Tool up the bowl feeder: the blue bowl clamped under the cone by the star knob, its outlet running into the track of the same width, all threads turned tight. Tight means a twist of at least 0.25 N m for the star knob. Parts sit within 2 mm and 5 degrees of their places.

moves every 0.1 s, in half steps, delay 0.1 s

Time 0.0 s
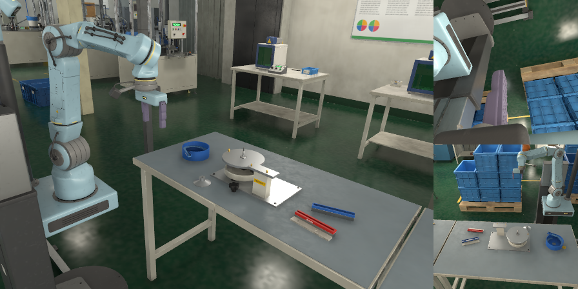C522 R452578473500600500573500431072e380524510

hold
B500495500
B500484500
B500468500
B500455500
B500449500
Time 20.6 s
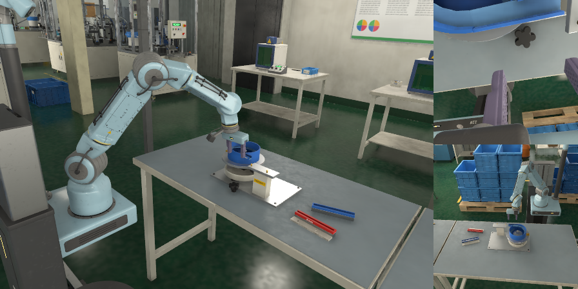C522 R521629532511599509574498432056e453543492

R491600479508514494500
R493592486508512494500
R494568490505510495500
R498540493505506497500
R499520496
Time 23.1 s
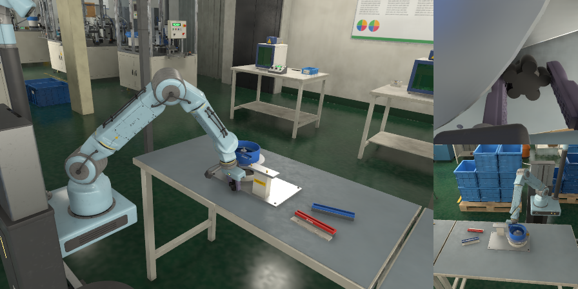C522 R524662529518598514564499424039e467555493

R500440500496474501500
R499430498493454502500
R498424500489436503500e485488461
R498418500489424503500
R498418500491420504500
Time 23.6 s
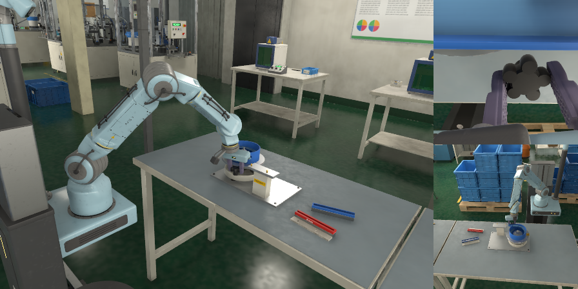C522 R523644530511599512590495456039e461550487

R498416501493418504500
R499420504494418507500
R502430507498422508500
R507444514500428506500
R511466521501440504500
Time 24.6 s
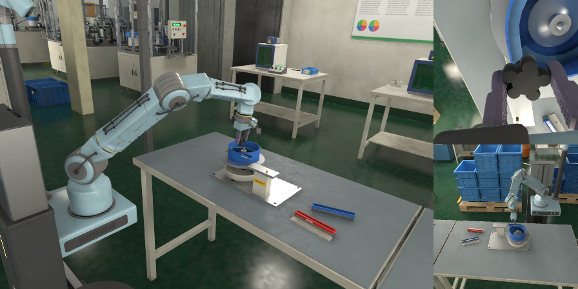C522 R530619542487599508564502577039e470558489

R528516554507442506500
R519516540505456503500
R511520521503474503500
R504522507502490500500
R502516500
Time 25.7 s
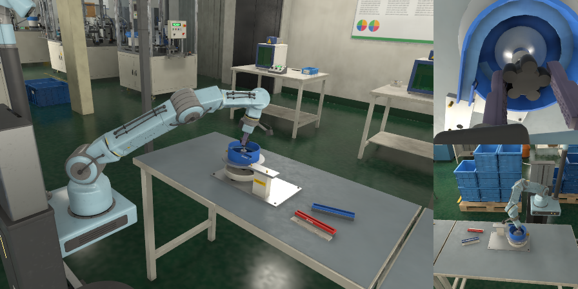C522 R535626553480598506527500596039e480573503

R500510500
R500510500
R500510500
R500510500
R498512501
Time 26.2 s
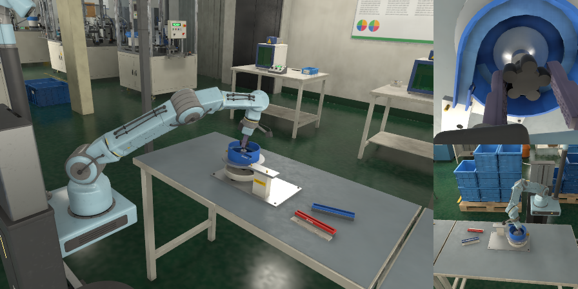C522 R536629553481598505526500597039e480573503

R498506501
R498504501500500500500
Re503504497
hold
hold
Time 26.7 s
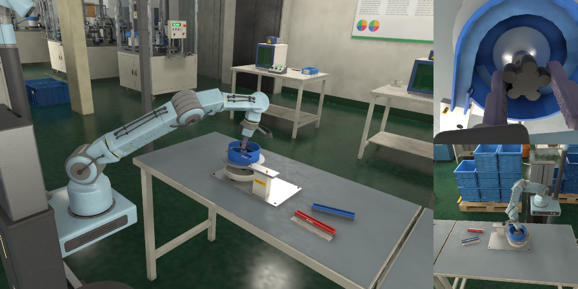C522 R536630553481598505526500597039e481574502

hold
R493502504500528500500
R490500508500558500500
R487500511500578502500e477462494
R488500514500588502500e459442515
R490500516500592500500e453438534
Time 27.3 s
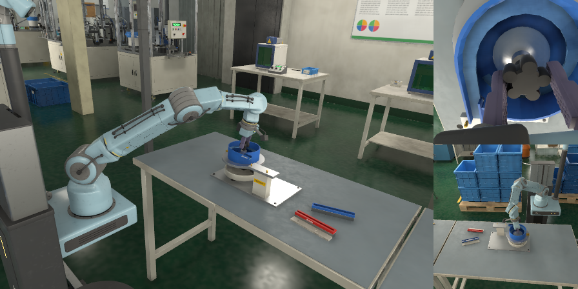C522 R534630554484598512560500580039e478570500

R494500517500592500500e455450532
R496500517500590500500e465462524
R500500518500592500500e470468521
R501500519500590502500
R504500517500590500500
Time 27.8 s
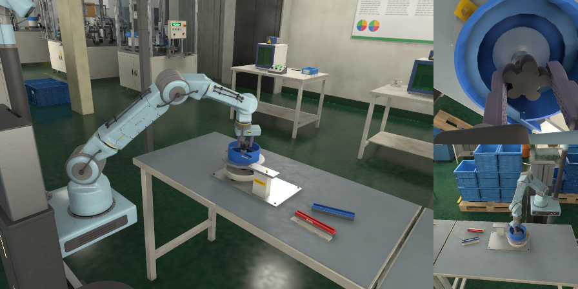C522 R533630558499598520600500505039e467557506

R506500518500592500500
R508502516500594502500
R511502513500594500500
R514502512500594500500
R515502508500596500500
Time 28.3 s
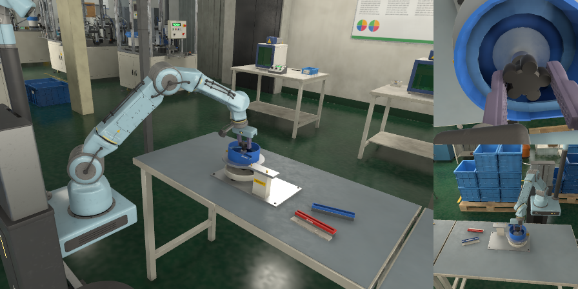C522 R534630561516598514568499427040e459553518

R515502506500598500500
R516502502502602500500
R517502498500604500500
R516502496500608500500
R515502491500612498500
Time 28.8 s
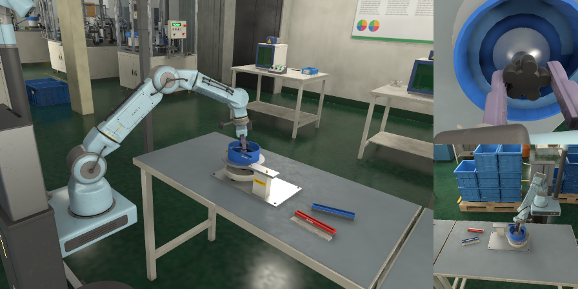C522 R539630562521598495481500402039e456557534

R511502488500614498500
R510502486500616498500
R506502483500614498500
R500504482500612498500
R496504483500614498500
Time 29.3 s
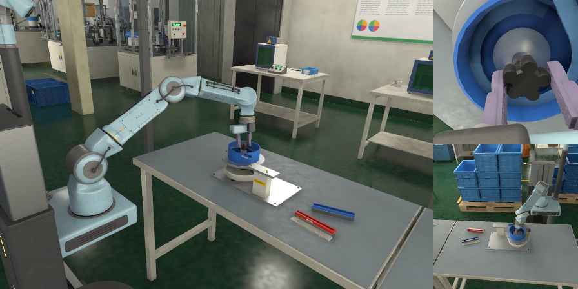C522 R542630558507598480405500470039e462571544

R492504484500616498500
R489504485500614498500
R484504488500614498500
R483504492500606498500
R484504496499586498500
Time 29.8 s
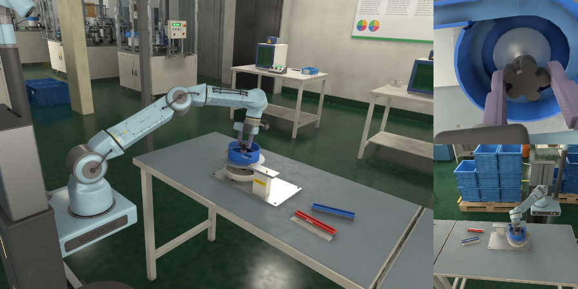C522 R540630554486598485428501570039e468580543

R488504499498562500500
R493504502498528500500
hold
R497504503
hold
R497504503500500500517
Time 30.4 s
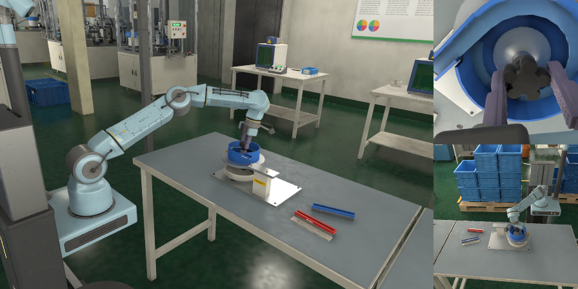C522 R538630553481598493467501594039e468579543

hold
hold
hold
hold
hold
R501500502500488500500
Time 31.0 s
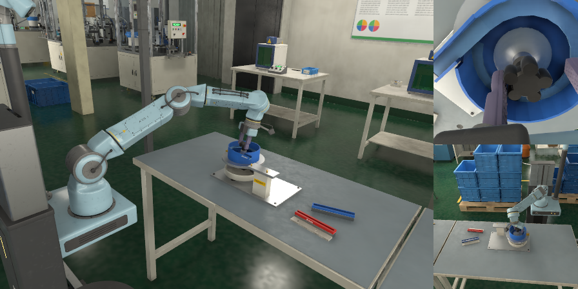C522 R538630553481598493468501595057e468579544

R509500496500466500500
R517500496500438498500
R520500503503414497500
R519498513505400497500
R516500518505392497500
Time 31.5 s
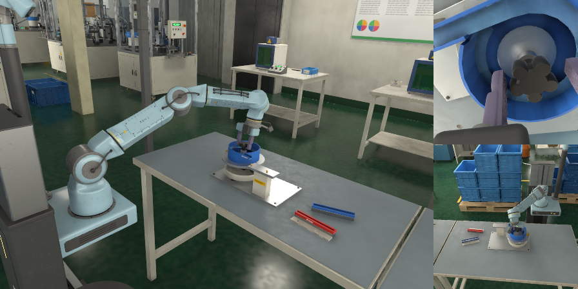C522 R541630553487598486431501572057e468579543

R511500523502394499500
R504500526504396499500
R500500525504396501500
R496498524504394501500
R492500525503394503500
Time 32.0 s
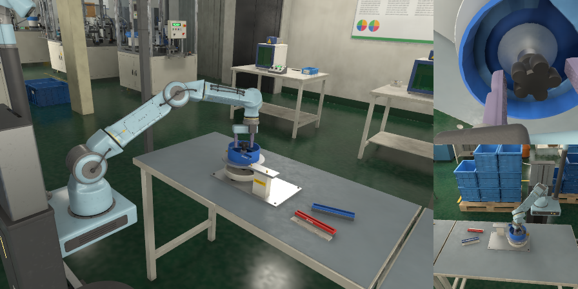C522 R544630558504599486402501479057e465573542

R486500521503396505500
R481500518503394505500
R478498513503394505500
R475498508501394504500
R474500504501396504500
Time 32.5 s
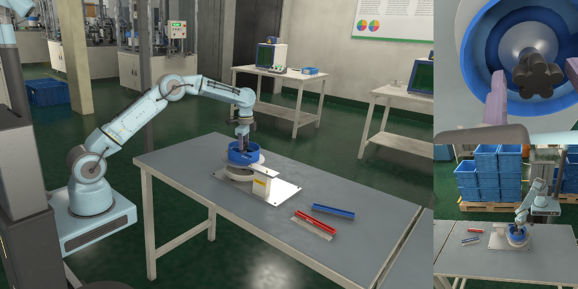C522 R540630564509599496467500406057e461564536

R473500500500394506500
R477500492499396506500
R478500488497394503500
R482498483497392503500
R484498480495394503500
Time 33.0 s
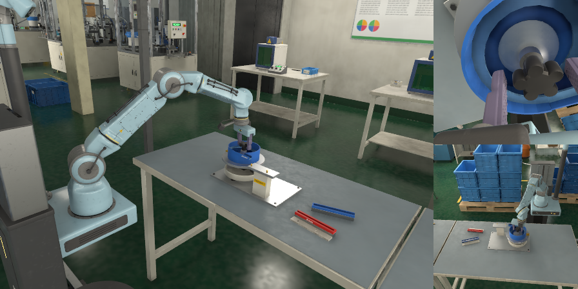C522 R532631563504600503570499428057e462557524

R489500477495396503500
R491500477496396501500
R498500475496394501500
R504500476498396500500
R510502478500398500500e518506461
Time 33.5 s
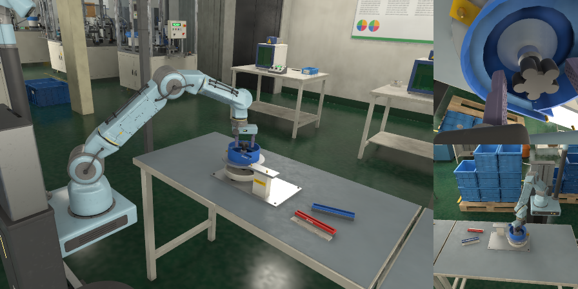C522 R530630557501600500599499511057e464556517

R512500478500398500500
R515500481500402500500
R517500488500410500500
R516500496500430500500
R512500503500452500460
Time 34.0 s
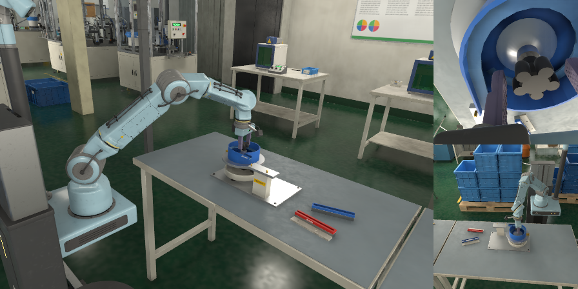C522 R534630552501600500550500587057e468559508

R507500504500476500460
R503500503500492500460
R500500502500500500460
R500500502500502500490
R500500500500502500490
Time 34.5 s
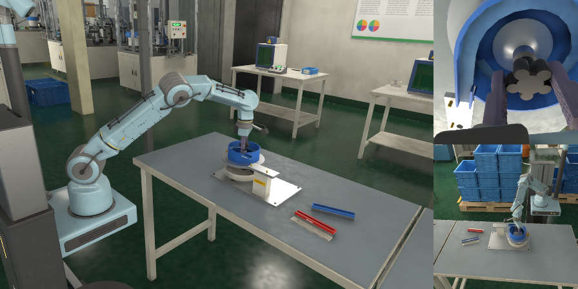C522 R536630552501600500529500596040e470561508

R498500500500506500490
R495502503500532500500
R490502506500560500500
R487502509500580500500
R486502513500592500500
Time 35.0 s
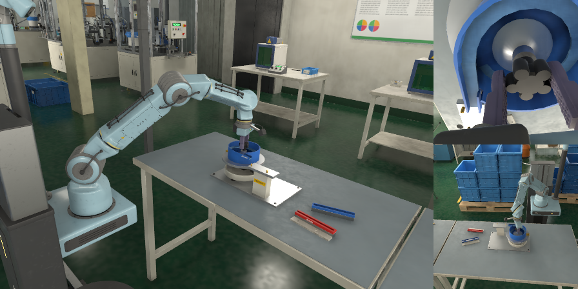C522 R534630553501600500551500586040e469559509

R490502516500598500500
R491502518500600500500
R495502519500602500500
R497502520500604500500
R501502521500606500500
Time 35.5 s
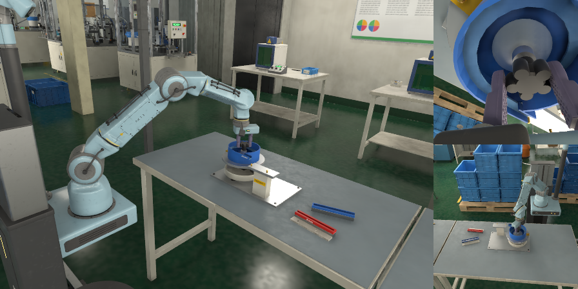C522 R532630557501600499599499511040e465557517

R505502520500606500500
R508502518500606500500
R513502516500610500500
R515502514500614500500
R516502510500612500500
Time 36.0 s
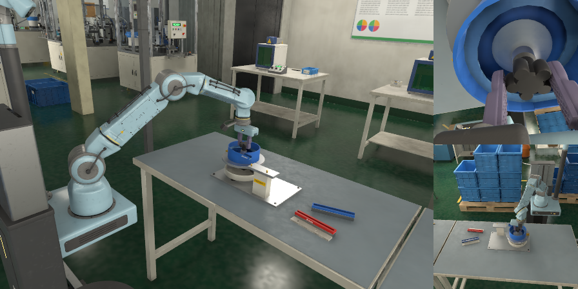C522 R534630562501600499561499421040e463560526

R517502504500612500500e507520522
R518504500500614500500e508522518
R517504496500612500500
R516504494500610500500
R513504491500612500500
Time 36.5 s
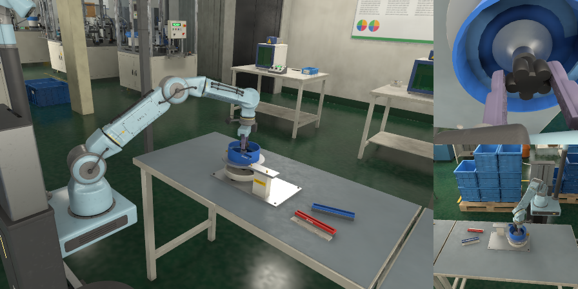C522 R540630562500600499459499409040e465566533

R512504486500614500500
R508504485500612500500
R504504483500614500500
R500504484500612498500
R496504484500614498500
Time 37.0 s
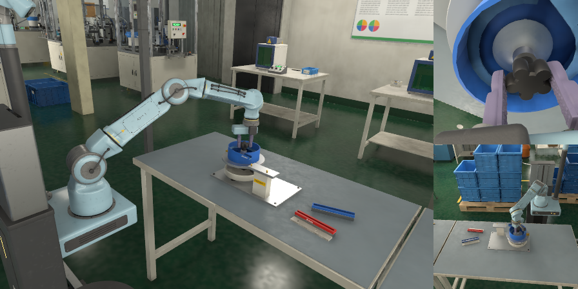C522 R543630558500600499400500491040e465569537

R491504485500612498500
R487504486500614498500
R486504490500604500500
R487504495500586500500
R490504498498560500500
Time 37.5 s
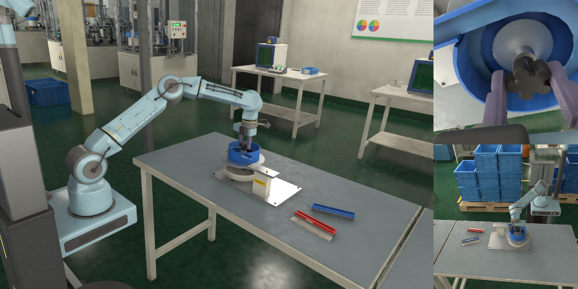C522 R540630553500600500443500582040e460569543

R496504501498528500500
hold
R500504502500500500500
hold
hold
R501504502500498500517
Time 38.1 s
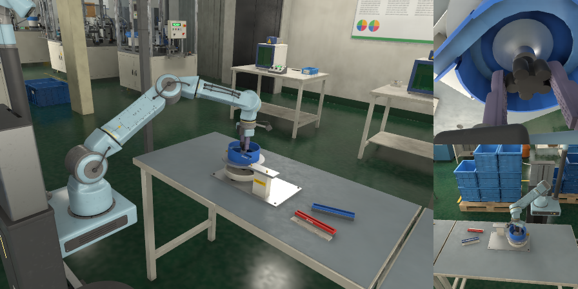C522 R539630552501600500468500595040e458569546

hold
hold
R499502504
hold
hold
R501502502500488500500
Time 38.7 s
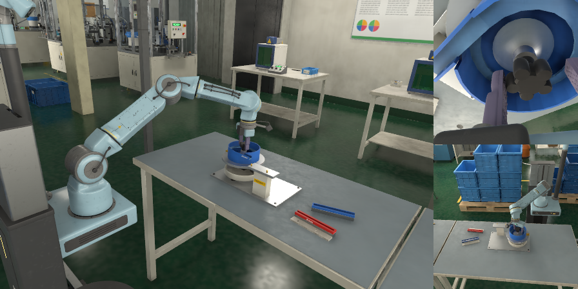C522 R539631552501600500468500595057e459569546

R508502500500464500500
R514500503500436502500
R518500509500408502500
R519500515500392500500
R516500520500390500500
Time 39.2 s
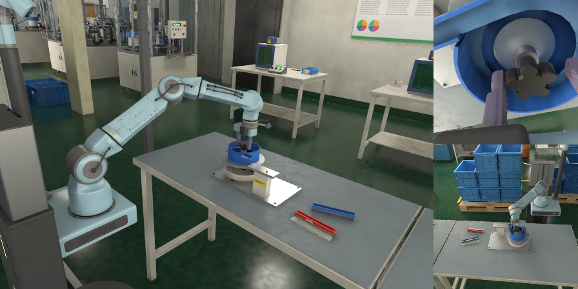C522 R542631553500600499430501571057e462569542

R509500523500390500500
R502502523500390500500
R498500524500390500500
R494498525500388502500
R488500522500390502500
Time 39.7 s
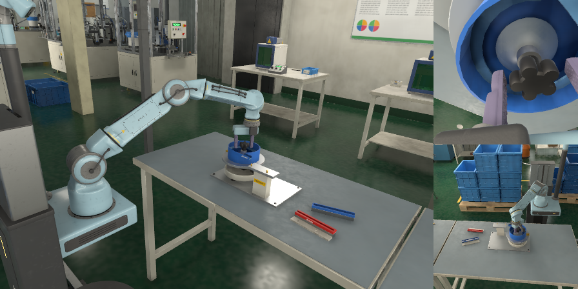C522 R544631559501600500404501474057e466570537

R483500520500392500500
R478500515500390500500
R475500510500388500500
R476500506500390500500
R475500500500392500500
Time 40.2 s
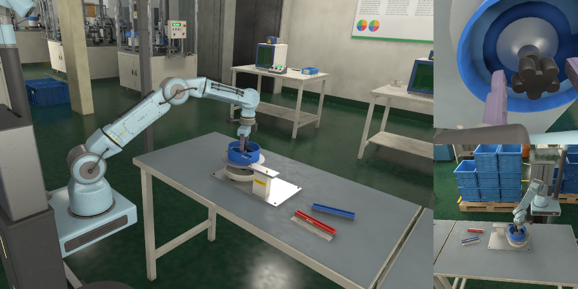C522 R539631564500600500476500403057e465566533

R475500494500390500500
R476498490500390500500
R479498486500390500500
R484500482498390500500
R487500476500392500500
